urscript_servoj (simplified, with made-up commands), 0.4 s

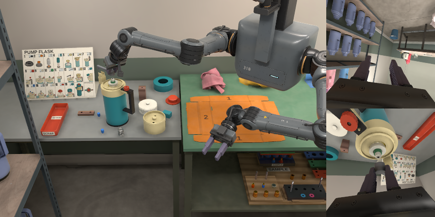R joints 102 -13 87 92 59 28 -70, 431 -635 1050, -20 -57 -79, 94 -35 2, 25. L joints 71 28 -97 117 -9 -89 106, 537 20 924, 92 0 -39, 0 100 0, 49. Torso joints 335. Base. Camera 1463 543 1876, -63 -52 -57, -62 78 -3
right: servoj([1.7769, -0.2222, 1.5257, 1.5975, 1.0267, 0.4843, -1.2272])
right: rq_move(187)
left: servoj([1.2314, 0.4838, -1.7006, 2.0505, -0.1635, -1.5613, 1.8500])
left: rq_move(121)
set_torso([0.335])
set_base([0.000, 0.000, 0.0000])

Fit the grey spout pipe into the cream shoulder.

right: servoj([1.7478, -0.2288, 1.5302, 1.6015, 1.0103, 0.4638, -1.2389])
right: rq_move(203)
left: servoj([1.2332, 0.4837, -1.7031, 2.0498, -0.1632, -1.5601, 1.8519])
